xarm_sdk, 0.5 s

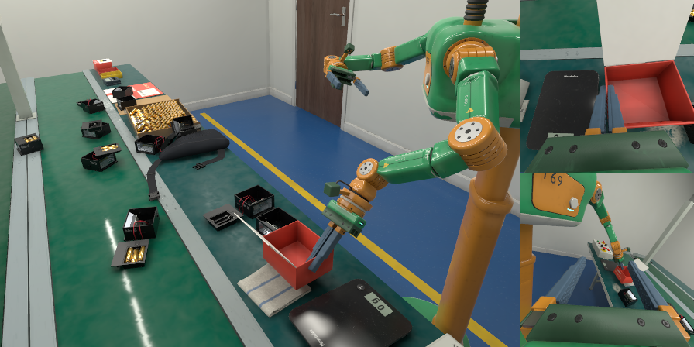R 320 -60 314, -37 93 -7, 87 37 32, 80. L 348 449 85, 45 53 -72, 76 -65 1, 2. Camera 270 1046 640, 26 -83 -49, -96 -28 -4
right.set_servo_cartesian([320.5, -60.3, 313.7, 102.7, -71.1, -170.2])
right.set_gripper_position(850)
left.set_servo_cartesian([347.5, 448.6, 84.6, 179.6, -44.2, 50.0])
left.set_gripper_position(25)

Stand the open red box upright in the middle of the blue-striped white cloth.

right.set_servo_cartesian([320.3, -60.4, 313.6, 102.5, -71.1, -169.9])
left.set_servo_cartesian([386.6, 495.9, 80.3, 178.9, -44.6, 53.8])
left.set_gripper_position(38)
